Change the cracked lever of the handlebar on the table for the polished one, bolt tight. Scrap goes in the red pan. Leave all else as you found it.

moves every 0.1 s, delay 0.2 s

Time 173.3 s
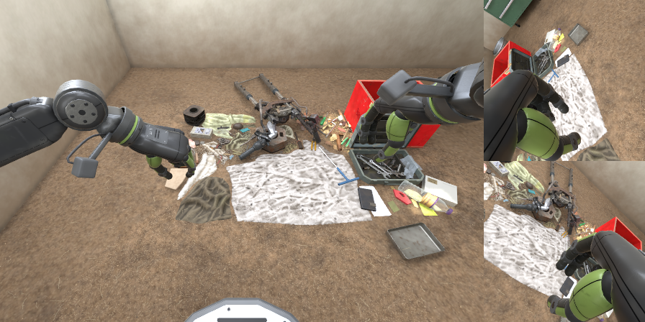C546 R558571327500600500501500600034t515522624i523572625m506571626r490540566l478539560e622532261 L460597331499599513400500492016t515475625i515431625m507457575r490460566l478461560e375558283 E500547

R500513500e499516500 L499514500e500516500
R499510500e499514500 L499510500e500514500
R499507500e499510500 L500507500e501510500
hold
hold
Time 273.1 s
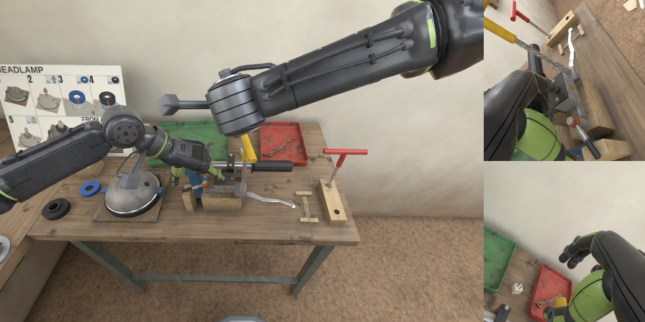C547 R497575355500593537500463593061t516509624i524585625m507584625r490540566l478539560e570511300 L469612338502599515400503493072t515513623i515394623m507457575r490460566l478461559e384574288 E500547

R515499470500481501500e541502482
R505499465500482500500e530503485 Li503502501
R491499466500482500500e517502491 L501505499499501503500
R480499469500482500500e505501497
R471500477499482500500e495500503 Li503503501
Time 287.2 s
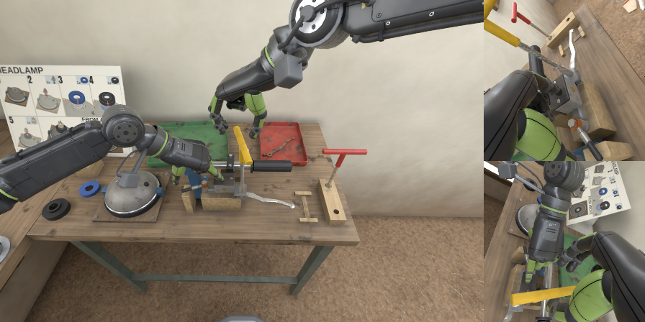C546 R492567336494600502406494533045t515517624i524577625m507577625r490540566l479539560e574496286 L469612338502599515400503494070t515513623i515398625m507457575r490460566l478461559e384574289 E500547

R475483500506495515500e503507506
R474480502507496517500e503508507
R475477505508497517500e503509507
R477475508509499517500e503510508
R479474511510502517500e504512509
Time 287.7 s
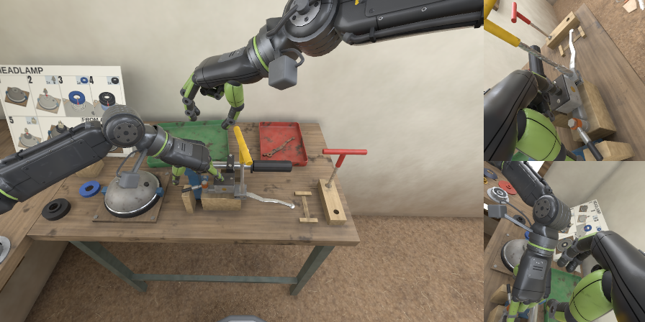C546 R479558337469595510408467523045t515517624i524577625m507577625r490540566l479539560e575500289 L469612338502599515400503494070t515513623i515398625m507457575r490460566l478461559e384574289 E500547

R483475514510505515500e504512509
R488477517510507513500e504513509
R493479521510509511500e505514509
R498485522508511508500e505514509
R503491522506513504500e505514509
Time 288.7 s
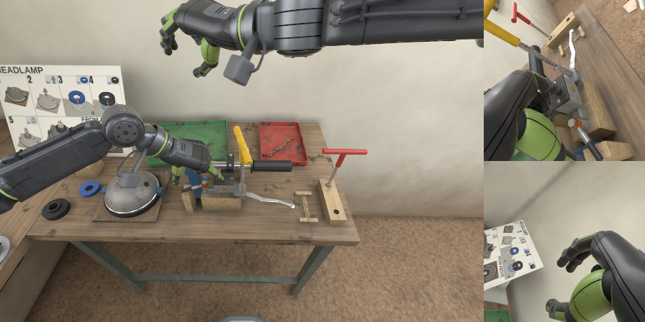C546 R473544358458578547428440535045t515517624i524577625m507577625r490540566l479539560e580513298 L469612338502599515400503494070t515513623i515398625m507457575r490460566l478461559e384574289 E500547

R525524498488506486500e508515504
R525525491486503486500e508513503
R522525483486499486500e507513503
R520522478486495486500e506512503 Li503510502
R517518475486492488500e505511503
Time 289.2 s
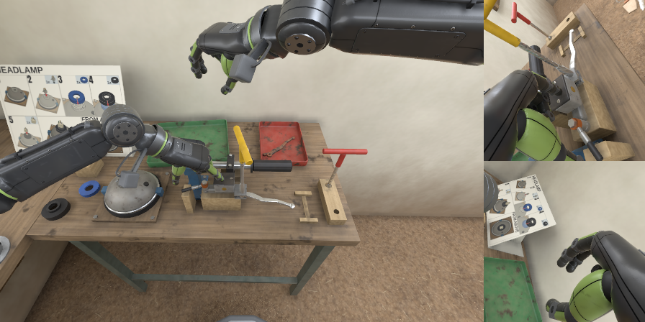C546 R485556356481592533421465550045t515517624i524577625m507577625r490540566l479539560e584520300 L469612338502599515400503494070t515513623i515398625m507457575r490460566l478461559e384574289 E500547

R514513475487491490500e504511503
R513510476488490492500e503509502
R511507478490490493500 Li502511503
R508504481492491495500
R506503485494493497500
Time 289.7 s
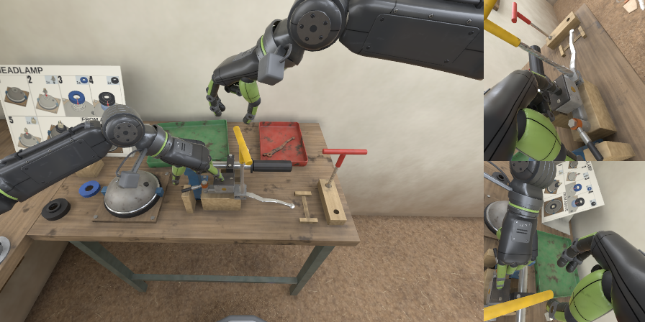C546 R494565342496600508409493541045t515517624i524577625m507577625r490540566l479539560e587525301 L469612338502599515400503494070t515513623i516398624m507457575r490460566l478461559e384574289 E500547

R504501490496496498500
R502500495498498499500
hold
hold
hold
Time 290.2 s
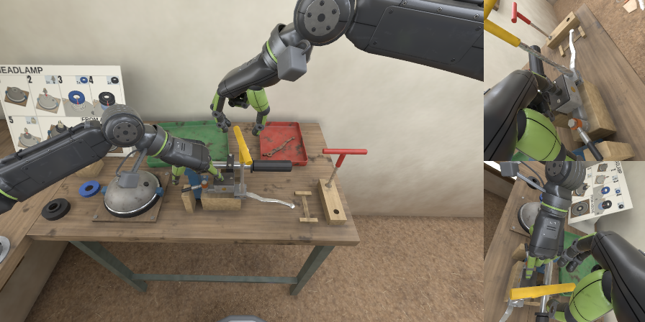C546 R496566336500600500406500533045t515517624i524577625m507577625r490540566l479539560e587527301 L469612338502599515400503494070t515513623i515398625m507457575r490460566l478461559e384574289 E500547

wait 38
R501505498499500500500
R501511498
R501516498500501500500
R500517499500502500500
R500516499500504500500
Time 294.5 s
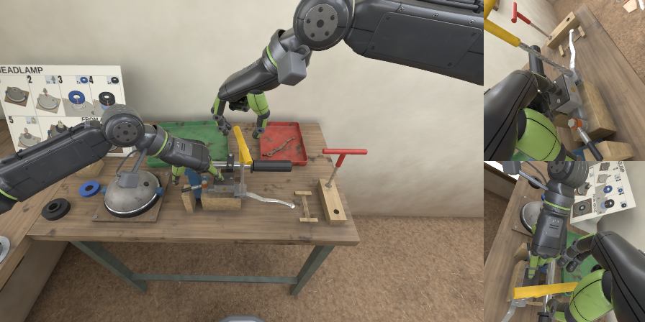C546 R496570336500600499406500533045t515517624i524577625m507577625r490540566l479539560e588529301 L469612338502599515400503494070t515513623i515398625m507457575r490460566l478461559e384574289 E500547

R500514499500507500500
R500510500500514500500
R499506500501522500500e498483495
R499503500501531500500e492475494 Li502511502
R499500500500537500500
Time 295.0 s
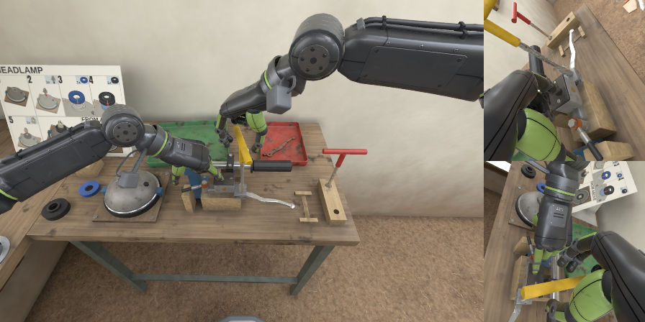C546 R496577336500600499413501549045t515517624i524577625m507577625r490540566l479539560e588527300 L469612338502599515400503494070t515513623i515398625m507457575r490460566l478461559e384574289 E500547

R499499500500543500500e479481502
R499499501500549500500
R499499502501553500500
R499499502501553499500
R500498501501554499500
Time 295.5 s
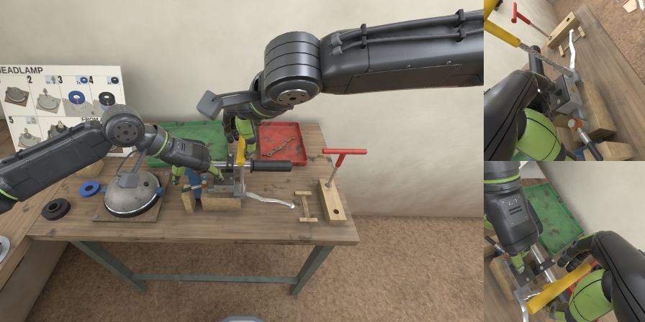C546 R495578337499600499472501596045t515517624i524577625m507577625r490540566l479539560e575516301 L469612338502599515400503494070t515513623i515398624m507457575r490460566l478461559e384574289 E500547

R501499501500554500500
R501499501500554500500e450496503 Li502511503
R502499500500555499500
R502499499500553499500
R501500499500548500500e472523511
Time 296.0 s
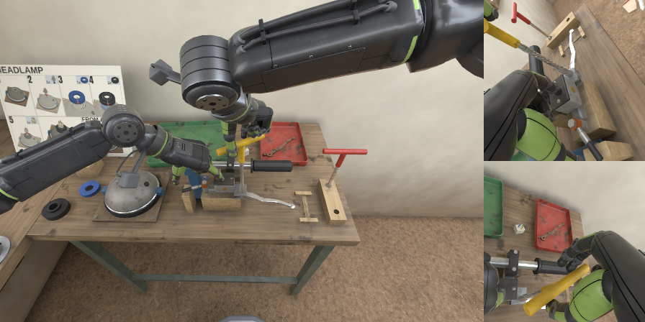C546 R496578338499600501565500576045t515517624i524577625m507578625r490540566l479539560e550512304 L469612338502599515400503494070t515513623i515398624m507457575r490460566l478461559e384574289 E500547

R502499499500536500500e484529514
R502500499499518500500
hold
hold
hold
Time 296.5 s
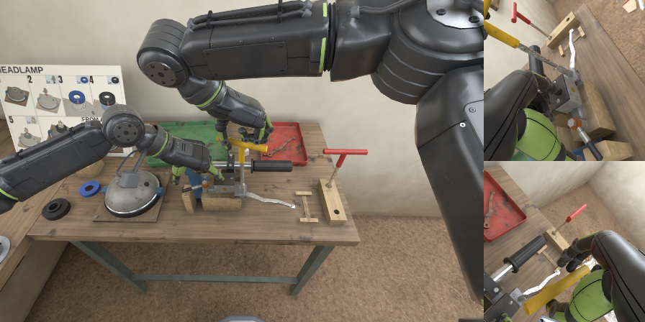C547 R496578338500600500597500523045t515517624i524577625m507578625r490540566l479539560e542520308 L469612338502599515400503494070t515513623i515398625m507457575r490460566l478461559e384574289 E500547

hold
hold
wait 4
R501497500500485500500e507492497
R500494500500468500500e514474488 Li503511502
R501491498500454500500e525468485
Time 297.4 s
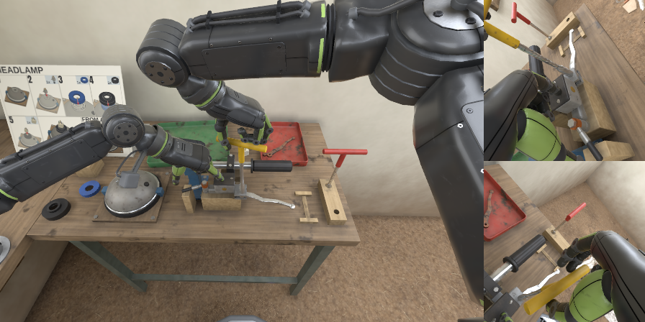C547 R496578338500600500595500532045t515517624i524577625m507577625r490540566l479539560e543519307 L469612338502599515400503494070t515513623i515398625m507457575r490460566l478461559e384574289 E500547

R500489497500446500500 Li503511503
R500490497499442500500
R500491498499442500500
R500493497499441501500
R500496497499442501500
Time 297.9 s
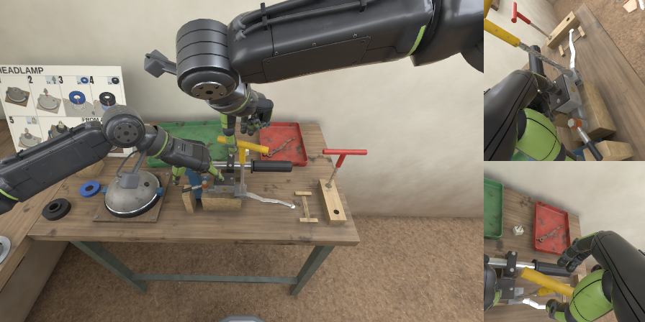C546 R496573338500600500527500596045t515517624i524577625m507577625r490540566l479539560e564512303 L469612338502599515400503494070t515513623i515398625m507457575r490460566l478461559e384574289 E500547

R501498497500445501500e548525495
R502499498500449501500
R501499498500452501500
R501499499499454501500
R501499499499455501500e510535507
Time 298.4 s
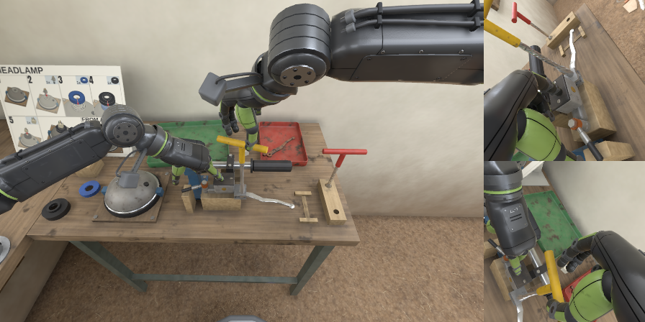C546 R495572336501600500434500575045t515517624i524577625m507577625r490540566l479539560e586525301 L469612338502599515400503493070t515513623i516398625m507457575r490460566l478461559e384574289 E500547

R501499499499454501500e497548515
R501500499500452500500e486558519
R502502499500448500500 Li502510502
R503503499500444500500
R502506499500448500500
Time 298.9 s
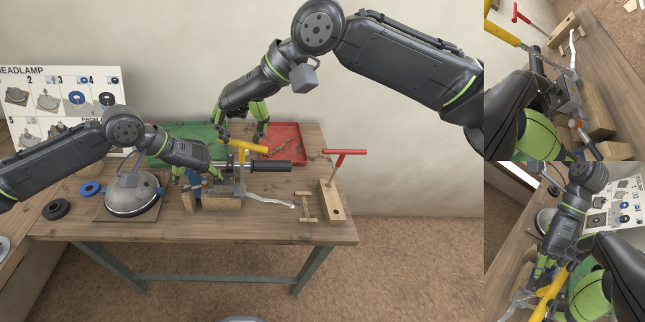C547 R496572336500600500400500496045t515517624i524577625m507577625r490540566l479539560e583548308 L469612338502599515400503494070t515513623i516399625m507457575r490460566l478461559e384574289 E500547

R501511499499456500500
R500512499500475500500
R500510499500497499500
R501506499500520499500
R500502499501539499500
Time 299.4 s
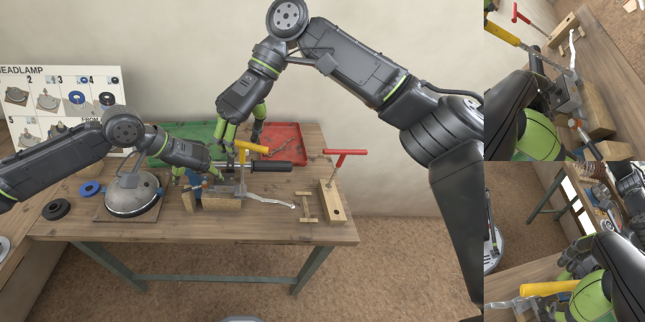C547 R497577336500600499419500441045t515517624i524577625m507577625r490540566l479539560e571553312 L469612338502599515400503494070t515513623i515398624m507457575r490460566l478461559e384574289 E500547

R500500499501550500500e538492486
R499499499501552501500
R499498500500551501500
R498498500500550501500
R498499500501549500500m500499500
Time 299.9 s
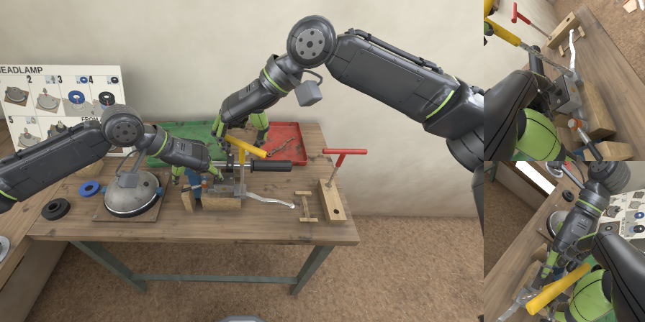C546 R496578336500600499405501530045t515517624i524577625m507577625r490540566l479539560e586549306 L469612338502599515400503494070t515513623i515398625m507457575r490460566l478461559e383574289 E500547

R498499500501548500500e495473499
R498498501500547500500
R499499501500549500500
R499499501500552500500e466476509
R500499501501554500500
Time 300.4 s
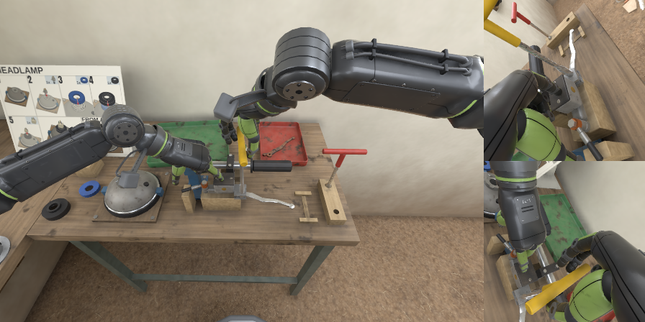C546 R496578337500600499455501589045t515517624i524577625m507577625r490540566l479539560e582537307 L469612338502599515400503494070t515513623i515398625m507457575r490460566l478461559e384574289 E500547

R500499502501554499500
R500499501500554499500e450475504
R501500500499554499500e448460494
R503499501500554499500e449458487
R503498501500553499500e451469486
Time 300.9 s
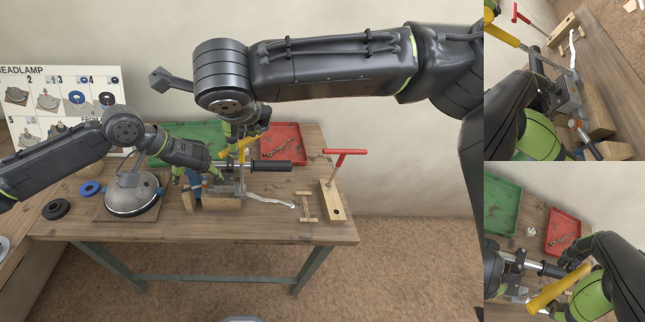C546 R496578338500600500559501581045t515517624i524577625m507577625r490540566l479539560e558522309 L469612338502599515400503494070t515513623i515398624m507457575r490460566l478461559e384574289 E500547

R502498500501550500500e462494496
R501498500501542500500e477520508
R502500499500525500500
hold
Li502511503
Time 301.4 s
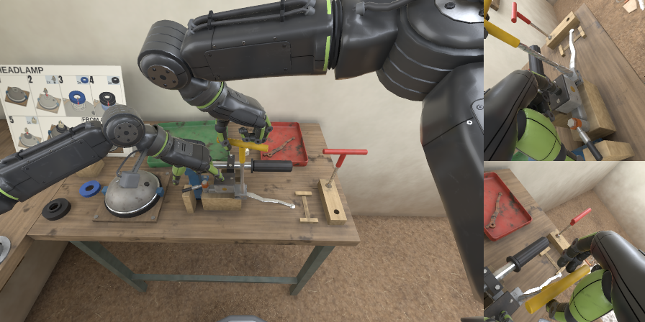C547 R497578338500600500597500523045t515517624i524577625m507577625r490540566l479539560e542520308 L469612338502599515400503494070t515513623i516398624m507457575r490460566l478461559e384574289 E500547

R501499499
hold
hold
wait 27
R501497500500485500500e507492497
R500494500500468500500e514476489
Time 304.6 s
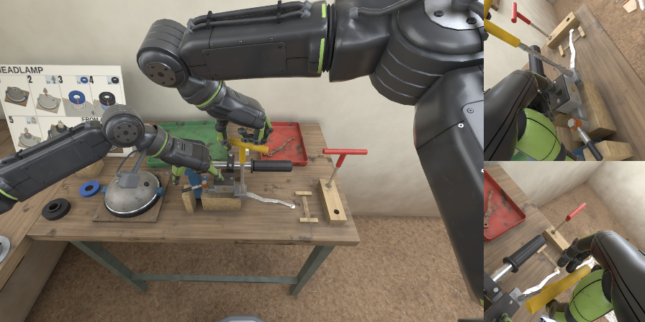C546 R496578338500600500597500524045t515517624i524577625m507577625r490540566l479539560e542520308 L469612338502599515400503494070t515513623i515398625m507457575r490460566l478461559e384574289 E500547

R500491498499454500500e525471486
R500489497499446500500e538481490
R500489497499442501500e550497496
R500490498500441501500
R500493498500441501500
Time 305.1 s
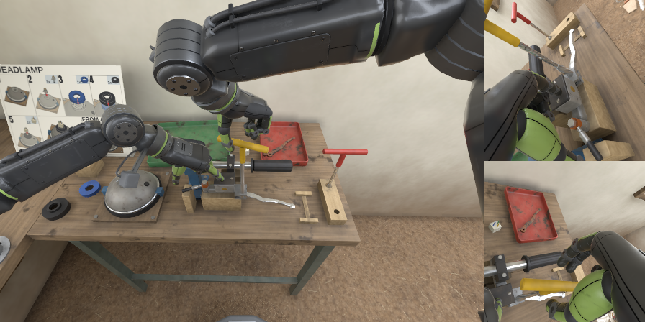C546 R496574338500600500556500583045t515517624i524577625m507577625r490540566l479539560e558511303 L469612338502599515400503494070t515513623i515398625m507457575r490460566l478461559e384574289 E500547

R500496497500442500500
R501498497500446500500e546524495
R501499497499449501500
R501500498499452501500 Li503510502
R501500499499455501500
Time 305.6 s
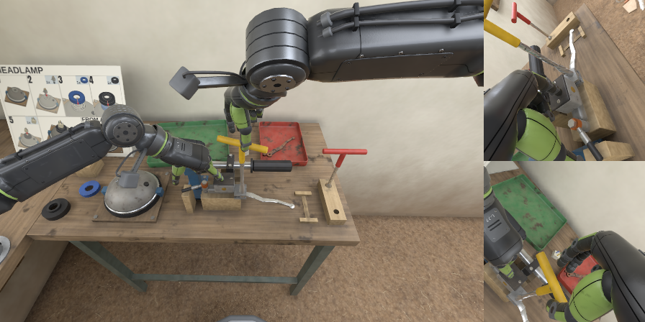C546 R495572337501600500456500590045t515517624i524577625m507577625r490540566l479539560e583522301 L469612338502599515400503494070t515513623i515398625m507457575r490460566l478461559e384574289 E500547

R501499499499455501500
R501499499500453501500e499549514
R502499499500452501500e487560519
R503502500499448500500
R502504500499444499500
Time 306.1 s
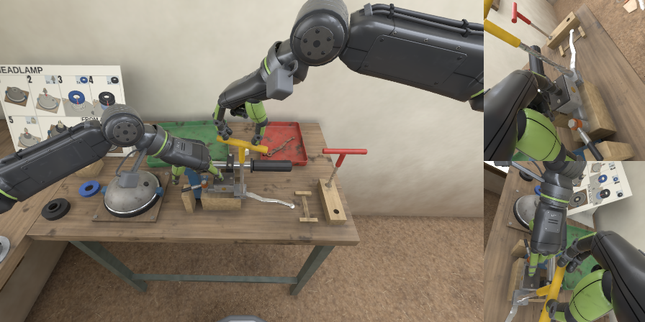C546 R496572336500600500403500524045t515517624i524577625m507577625r490540566l479539560e586545306 L469612338502599515400503494070t515513623i515398625m507457575r490460566l478461559e384574289 E500547

R501507499500448500500
R501511498500456500500
R501512499500476500500
R500510499500499500500 Li502511503
R500506499500517499500
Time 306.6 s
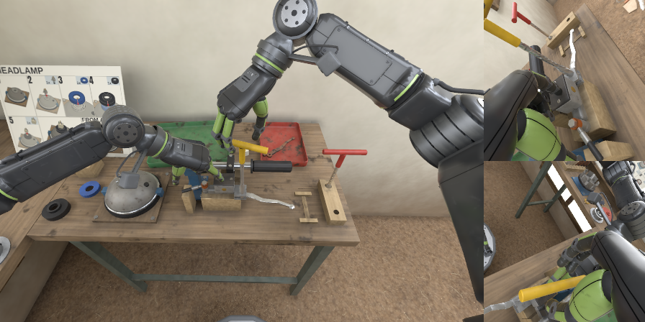C547 R497576336500600500419500441045t515517624i524577625m507577625r490540566l479539560e571553312 L469612338502599515400503494070t515513623i516398624m507457575r490460566l478461559e384574289 E500547

R500502499500528499500
R500500499500533500500e527497491
R500499499500533500500
R499498499501533500500
R499498499501534501500
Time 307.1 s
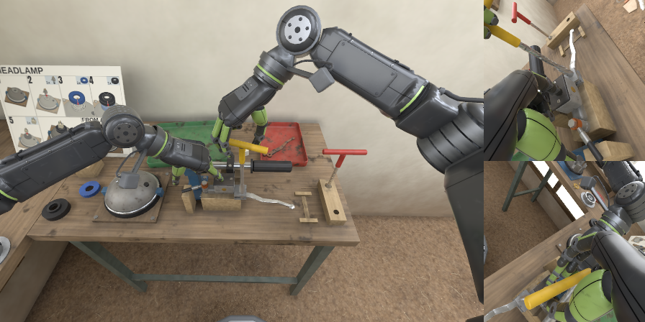C546 R497578336501600499403501478045t515517624i524577625m507577625r490540566l479539560e581552309 L469612338502599515400503494070t515513623i515398625m507457575r490460566l478461559e384574289 E500547

R499499499500534501500
R499499499500534500500
R499499500500533500500
R499499500500534500500e503482497
R499499500500534500500
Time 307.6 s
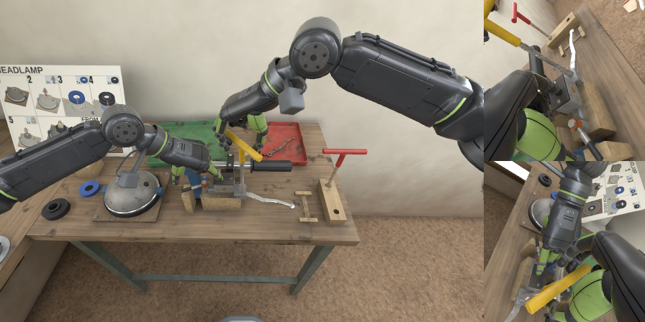C546 R496578336500600500410500544045t515517624i524577625m507577625r490540566l479539560e588547305 L469612338502599515400503494070t515513623i515398625m507457575r490460566l478461559e384574289 E500547

R499499500500534500500
R499499500500534500500
R499499501500534500500
R500499501500534500500
R500499500500534500500
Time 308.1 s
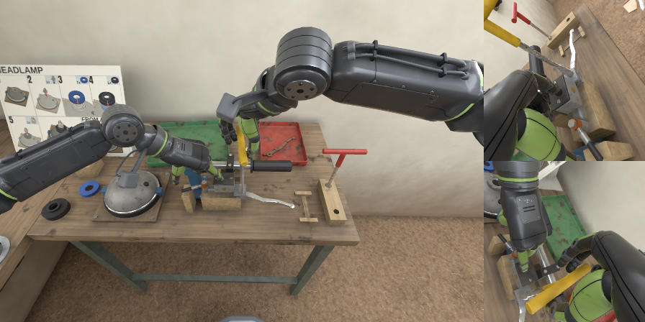C546 R496578337500600500449500586045t515517624i524577625m507577625r490540566l479539560e583539307 L469612338502599515400503494070t515513623i515398625m507457575r490460566l478461559e384574289 E500547

R500499500501534500500e474480505
R500499501501534499500
R500499501500534499500
R500499500500533500500e469483502
R501499500500533500500e470471496
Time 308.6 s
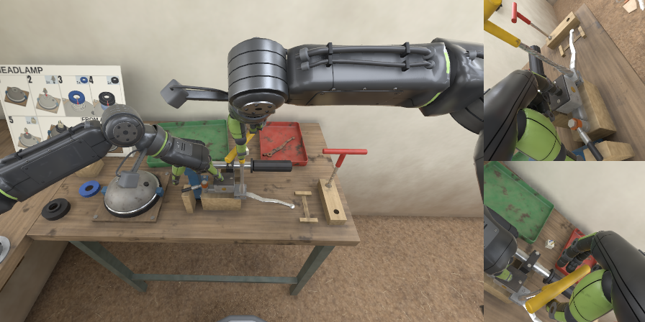C546 R495578338500600500515500599045t515517624i524577625m507577625r490540566l479539560e568532310 L469612338502599515400503494070t515513623i515398625m507457575r490460566l478461559e384574289 E500547

R502499501500534500500e468469493
R502499501500534500500e468473492
R502499500500533500500e468475490
R502499500500534500500e468480490
R502499500500534500500e471490494
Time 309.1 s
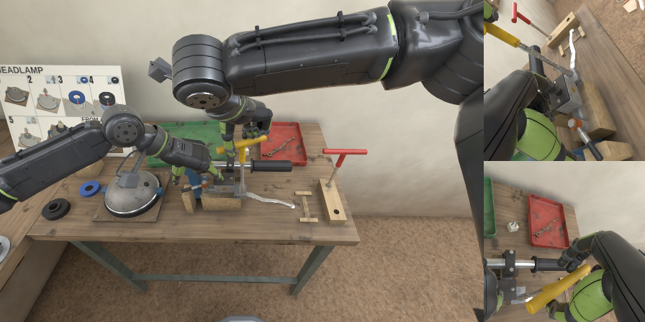C546 R496578338500600500566500575045t515517624i524577625m507577625r490540566l479539560e552517307 L469612338502599515400503494070t515513623i515398625m507457575r490460566l478461559e384574289 E500547

R501499500500532500500e478506502
R502499500501528500500e487518508
R502500500500520500500e492519508
hold
R501499499
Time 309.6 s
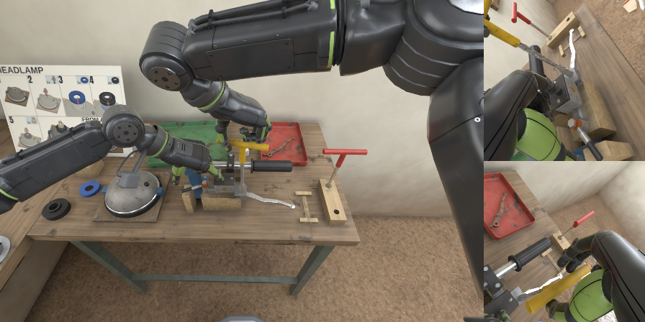C546 R497578338500600500596500527045t515517624i524577625m507577625r490540566l479539560e542520308 L469612338502599515400503494070t515513623i515398625m507457575r490460566l478461559e384574289 E500547

Li502511502
R501499499500500500500
hold
hold
hold
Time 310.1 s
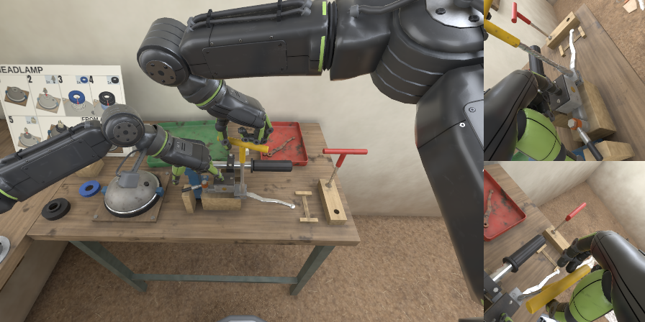C546 R497578338500600500597500524045t515517624i524577625m507577625r490540566l479539560e542520308 L469612338502599515400503494070t515513623i515398624m507457575r490460566l478461559e384574289 E500547

Li502511503
hold
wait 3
R500497499500485500500e506490496
R500494499500468500500e513474488
R501491499500454500500e525470485
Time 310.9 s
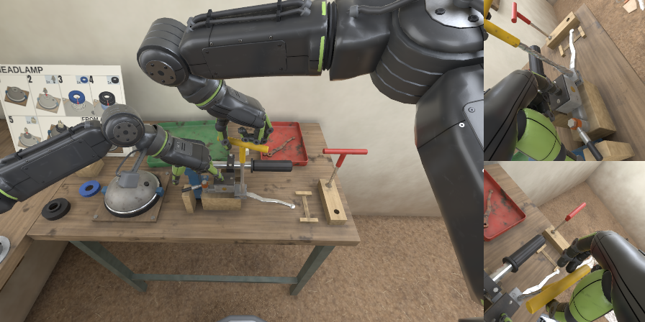C547 R496578338500600500595500532045t515517624i524577625m507577625r490540566l479539560e543518307 L469612338502599515400503494070t515513623i515398625m507457575r490460566l478461559e384574289 E500547

R500490498500446500500e538483491
R500489497500442500500e550498497
R500490497499441501500e555507498
R500493497499441501500e556513496
R500496497500443501500e553521496
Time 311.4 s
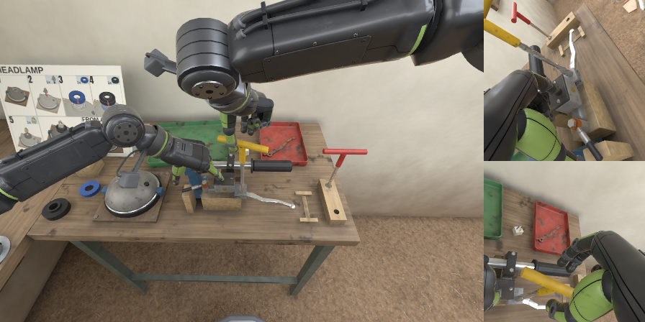C546 R496573338500600499526501597045t515517624i524577625m507577625r490540566l479539560e564512303 L469612338502599515400503494070t515513623i515398625m507457575r490460566l478461559e384574289 E500547

R501498497500446501500e547526496
R501499498500449501500
R501499499500452501500
R502499499499454500500
R501500499499455500500e510535507
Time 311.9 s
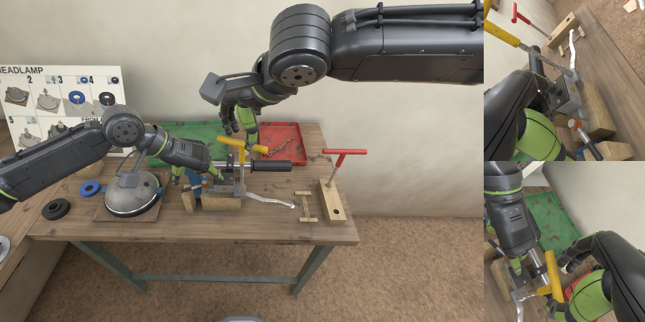C546 R495572336500600500434500575045t515517624i524577625m507577625r490540566l479539560e586525301 L469612338502599515400503494070t515513623i515399625m507457575r490460566l478461559e384574289 E500547

R500499499499454501500e500549514
R501500499500452501500e486556519
R503502500500448500500e474546519
R503504499500444500500
R502506499499447500500
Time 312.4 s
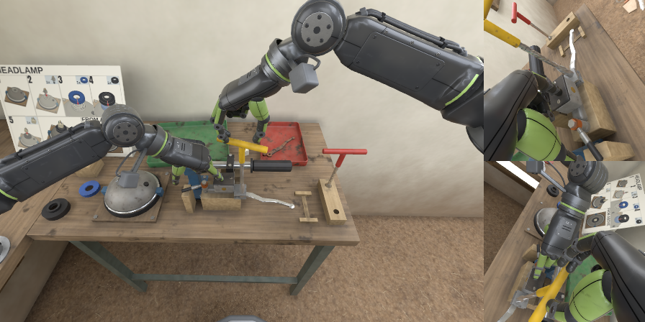C546 R496572336500600500400500497045t515517624i524577625m507577625r490540566l479539560e583548308 L469612338502599515400503494070t515513623i515399625m507457575r490460566l478461559e383574289 E500547

R501510499500457500500
R500512499500476500500
R500510499500499499500e500502500
R500506499500517499500e515499496
R500502499501528500500
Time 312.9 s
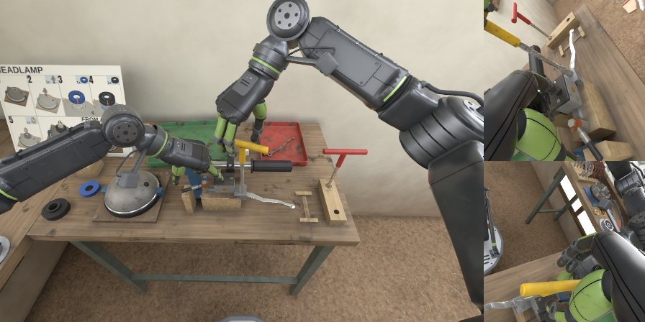C547 R497577336500600499418499442045t515517624i524577625m507577625r490540566l479539560e571553312 L469612338502599515400503494070t515513623i515398625m507457575r490460566l478461559e384574289 E500547

R500500499501533500500
R500499499500534500500
R500499499500533500500
R499499500500533500500
R499499500500534500500e515485492
